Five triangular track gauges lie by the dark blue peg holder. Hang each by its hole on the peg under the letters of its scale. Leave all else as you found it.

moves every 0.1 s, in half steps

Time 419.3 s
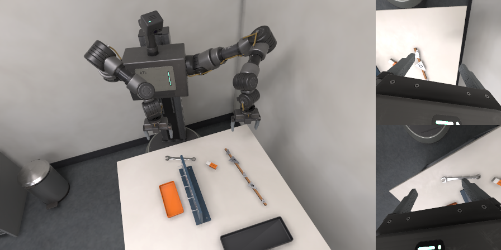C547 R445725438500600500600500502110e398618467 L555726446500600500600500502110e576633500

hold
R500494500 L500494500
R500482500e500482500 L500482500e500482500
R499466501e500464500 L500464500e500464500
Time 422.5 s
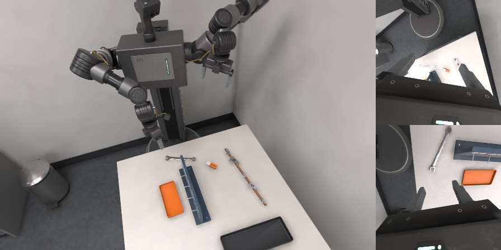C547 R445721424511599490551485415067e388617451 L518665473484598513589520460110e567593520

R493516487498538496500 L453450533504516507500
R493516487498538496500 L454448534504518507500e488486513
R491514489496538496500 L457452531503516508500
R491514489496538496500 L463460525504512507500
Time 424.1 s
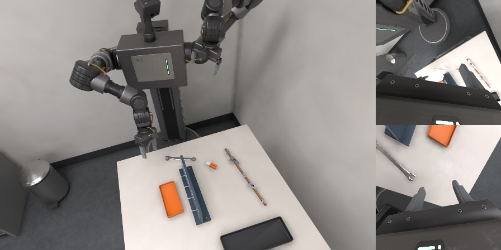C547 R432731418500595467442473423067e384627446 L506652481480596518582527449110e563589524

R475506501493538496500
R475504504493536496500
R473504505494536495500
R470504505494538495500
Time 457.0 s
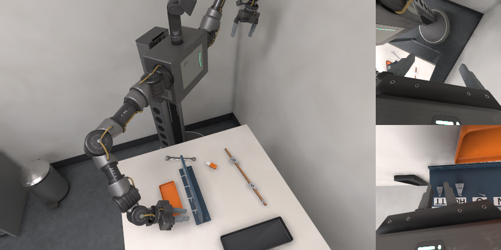C547 R480742344582555517469517594027e399666386 L562652552474596493588527540110e557589622

R503476503518516501500
R506468503526522502500
R507466504530524503500
R509466505530522503500
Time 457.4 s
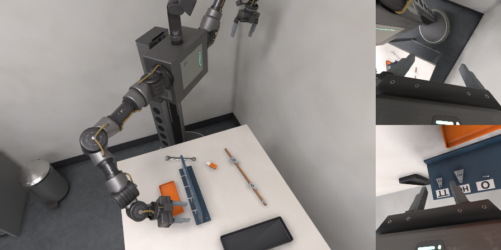C547 R481735344584553514486497599056e395666388 L562652552474596493588527540110e557589622

R507466507530522503500
R509468508531522505500
R510466510531522505500
R510468510531520508500
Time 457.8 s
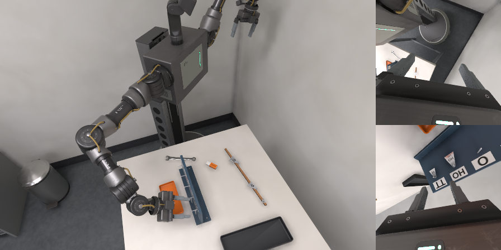C547 R483728346584553512503474596056e391665391 L562652552474596494588527540110e557589622

R510468512531518508500
R513470515533518506500
R515472517534516507500
R515472517536514509500
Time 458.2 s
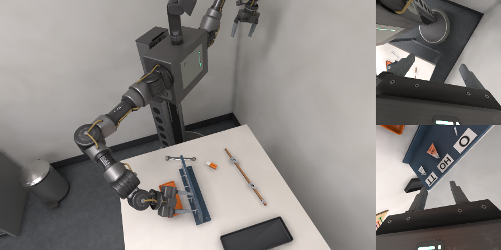C547 R486722349582555515517451586056e390665391 L562652552474596494588526540110e557589622

R518472519536514509500
R519476523534512510500
R522478526534510510500
R523480528534508513500
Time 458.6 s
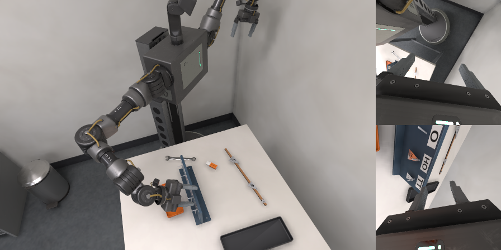C547 R490717354580556522529433568056e393664390 L562652552474596494588526540110e557589622

R525482532536508514500
R527484536536506514500
R529490539534502516500
R534494543532500519500
